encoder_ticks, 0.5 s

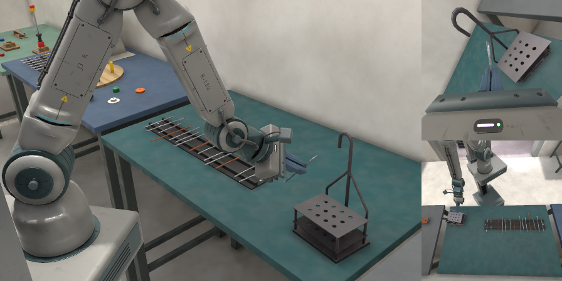R joints 66 26 5 133 -15 -31 49, 346 -449 972, 51 -60 -61, -82 -13 -56, 3. Torso joints 547. Base. Camera -561 -548 1522, 84 28 -46, 28 -96 -7
2797,2343,2105,3566,1873,1690,2608,3,547,0,0,2048

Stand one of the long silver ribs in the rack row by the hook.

2784,2418,1960,3547,1762,1461,2269,0,547,0,0,2048
